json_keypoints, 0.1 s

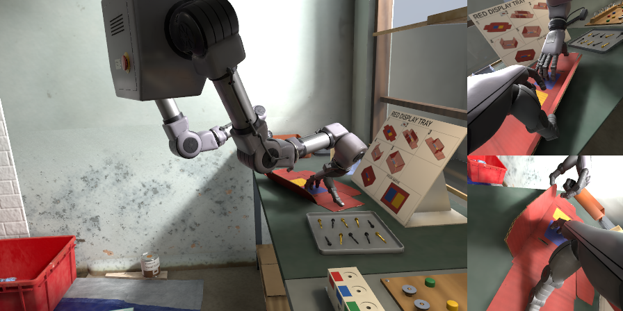R 507 -88 -4, -1 0 -100, 14 99 0, 96, tips 14 -38 106, 29 132 104, 5 134 105, -19 133 102, -45 125 82. L 474 104 55, -20 -25 -95, -65 76 -6, 35, tips 18 -11 112, 24 -79 112, 5 -43 74, -11 -40 66, -27 -37 60. Base. Camera -312 -893 450, 49 84 -25, 85 -52 -5
{"right": {"points": [508.5, -88.1, 115.7, 498.9, -145.5, -4.2, 515.2, -30.7, -4.4], "thumb": [14.3, -38.0, 106.2], "index": [29.0, 131.8, 104.4], "middle": [5.0, 134.3, 104.6], "ring": [-18.9, 132.9, 101.5], "little": [-45.0, 125.2, 81.6]}, "left": {"points": [498.1, 134.4, 169.1, 456.6, 125.3, 53.6, 492.4, 83.4, 57.2], "thumb": [18.0, -11.1, 111.9], "index": [23.8, -79.3, 112.0], "middle": [5.0, -43.4, 74.3], "ring": [-11.3, -40.2, 66.1], "little": [-27.0, -37.5, 59.7]}, "base": [0.0, 0.0, 0.000]}

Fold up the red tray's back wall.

{"right": {"points": [506.1, -86.3, 100.9, 493.4, -148.6, -16.2, 508.4, -33.7, -21.6], "thumb": [11.3, -35.0, 108.2], "middle": [5.0, 111.0, 116.2], "ring": [-19.4, 132.7, 101.6], "little": [-45.3, 125.2, 81.6]}, "left": {"points": [533.5, 136.3, 169.1, 486.4, 119.7, 57.0, 519.8, 80.4, 60.7], "thumb": [13.6, -15.3, 110.1], "index": [23.6, -79.5, 112.0], "middle": [5.0, -43.2, 75.0], "ring": [-11.3, -40.2, 66.2]}, "base": [0.1, 0.0, 0.000]}
